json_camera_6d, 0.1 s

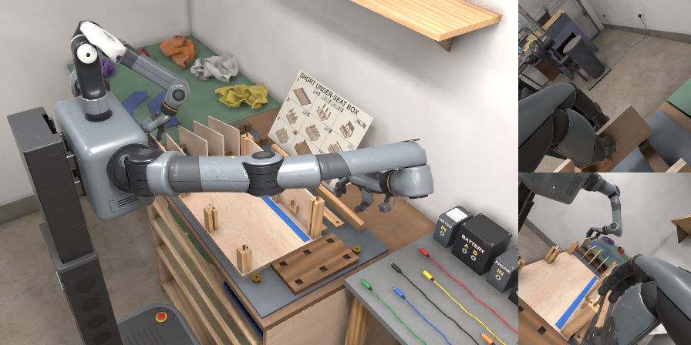R 241 72 1347, -21 59 78, -64 -68 35, 46, tips 17 16 123, 26 78 125, 6 78 125, -13 40 66. L -383 -112 1864, -1 78 62, 91 -25 33, 0, tips 17 -38 123, 24 -55 125, 6 -53 124, -13 -50 121. Base. Camera 1196, 1 -78 -62
{"right": {"position": [0.241, 0.072, 1.347], "rotation": [-0.738, 0.424, -0.525, -0.641, -0.684, 0.348], "gripper": 0.046, "thumb": [0.017, 0.016, 0.123], "index": [0.026, 0.078, 0.125], "middle": [0.006, 0.078, 0.125], "ring": [-0.013, 0.040, 0.066]}, "left": {"position": [-0.383, -0.112, 1.864], "rotation": [-0.409, -0.571, 0.711, 0.912, -0.246, 0.328], "gripper": 0.000, "thumb": [0.017, -0.038, 0.123], "index": [0.024, -0.055, 0.125], "middle": [0.006, -0.053, 0.124], "ring": [-0.013, -0.050, 0.121]}, "base": [0.000, 0.000, 0.000]}

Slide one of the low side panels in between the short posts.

{"right": {"position": [0.241, 0.072, 1.347], "rotation": [-0.738, 0.425, -0.524, -0.641, -0.684, 0.348], "gripper": 0.046, "thumb": [0.017, 0.016, 0.123], "index": [0.027, 0.078, 0.125], "middle": [0.006, 0.078, 0.125], "ring": [-0.013, 0.040, 0.067]}, "left": {"position": [-0.381, -0.145, 1.834], "rotation": [-0.410, -0.571, 0.711, 0.912, -0.245, 0.330], "gripper": 0.000, "thumb": [0.021, -0.067, 0.108], "index": [0.022, -0.035, 0.116], "middle": [0.006, -0.045, 0.120], "ring": [-0.013, -0.045, 0.118]}, "base": [0.000, 0.000, 0.000]}
